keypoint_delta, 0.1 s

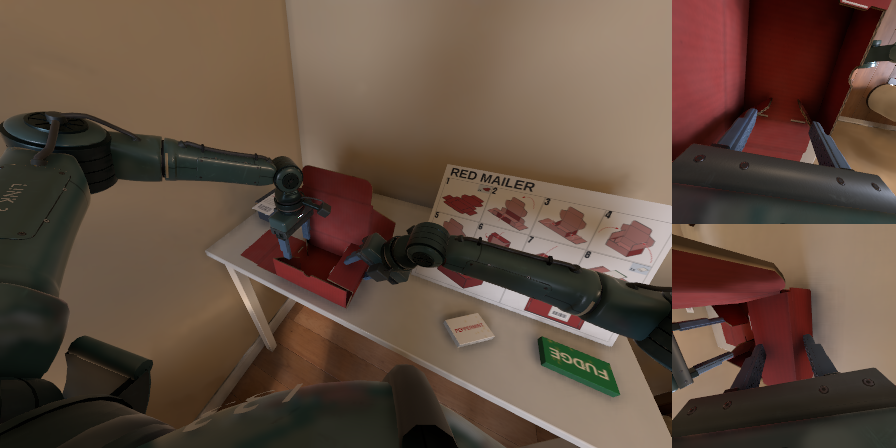R 55 437 349, -48 78 39, 75 60 -27, 53. L -105 434 427, 1 100 0, -50 1 -87, 74. Base. Camera 510, 0 65 76, 100 0 0

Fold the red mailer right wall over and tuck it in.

R499501502503503499497497501 L495515502495499493499502501 B500500500
